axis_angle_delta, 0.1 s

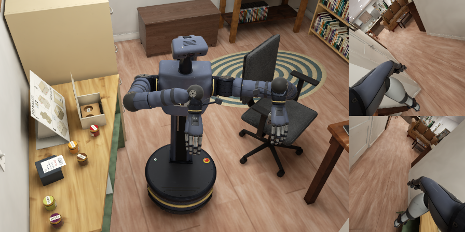R 545 48 390, 0 0 -100, 100 0 0, 96, tips 15 -12 123, 21 106 124, 4 106 125, -13 107 122, -28 104 102. L 469 393 383, 0 0 -100, -100 0 0, 96, tips 15 12 123, 21 -106 124, 4 -106 125, -13 -107 122, -28 -104 102. Base. Camera 1543 -49 1513, -72 0 -69, -2 100 1

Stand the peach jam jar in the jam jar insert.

right position: -0.1 -0.1 0.0; rotation: 0.80 -0.59 0.14 0.1
left position: -0.1 0.0 0.0; rotation: 0.88 -0.47 0.03 0.1
base: 0.0 0.0 -6.0
